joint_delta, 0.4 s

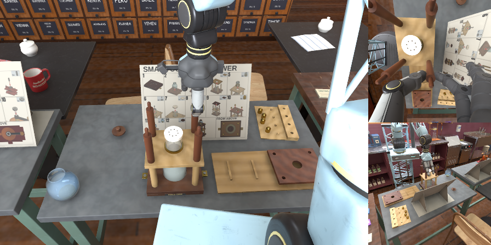R joints -5 17 22 128 -12 35 27, 510 200 284, 3 1 -100, 99 15 3, 15, tips 0 -19 175, 30 95 176, 0 20 178, -30 108 170. Torso joints 543. Camera -33 167 765, 70 9 -71, 13 -99 1

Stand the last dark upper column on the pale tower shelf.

R495509495503493488507485t500522490i500501499m500465482r500500500
